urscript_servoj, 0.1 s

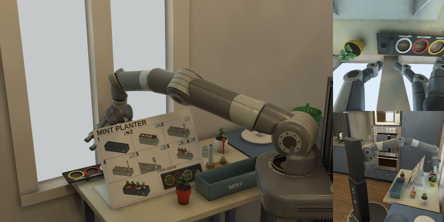R joints 26 73 -41 43 18 74 -102, 664 -536 127, 9 -18 -98, 88 47 0, 28, tips 0 -27 176, 30 123 159, 0 25 178, -30 123 159. Torso joints 824. Base. Camera 407 1479 1060, 3 -93 -37, -100 -2 -1
servoj([0.4544, 1.2682, -0.7162, 0.7501, 0.3173, 1.2874, -1.7764])
rq_move(208)
set_thumb([0.000, -0.027, 0.176])
set_index([0.030, 0.123, 0.159])
set_middle([0.000, 0.025, 0.178])
set_ring([-0.030, 0.123, 0.159])
set_torso([0.824])
set_base([0.000, 0.000, 0.0000])

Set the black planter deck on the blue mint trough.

servoj([0.4271, 1.2739, -0.7126, 0.8045, 0.3518, 1.2222, -1.7634])
set_index([0.030, 0.125, 0.156])
set_middle([0.000, 0.024, 0.178])
set_ring([-0.030, 0.125, 0.156])
set_base([0.000, 0.000, 0.0002])
